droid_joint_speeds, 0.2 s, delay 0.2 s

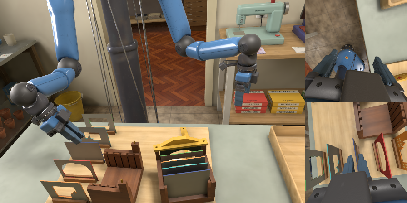R joints 16 16 93 34 -106 -76, 541 -226 146, 15 51 -85, 94 -33 -4, 14. L joints 29 16 95 0 -110 16, 469 432 122, 0 0 -100, 71 -71 0, 94. Torso joints 803. Base. Camera 1178 -27 675, -82 10 -57, 19 98 -11

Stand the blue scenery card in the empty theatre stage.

[0.00, -0.02, -0.12, -0.02, 0.12, -0.08, 0.85, 0.00, 0.00, 0.00, 0.00, 0.00, 0.00, 0.00, 0.000, 0.000, 0.000, 0.00]
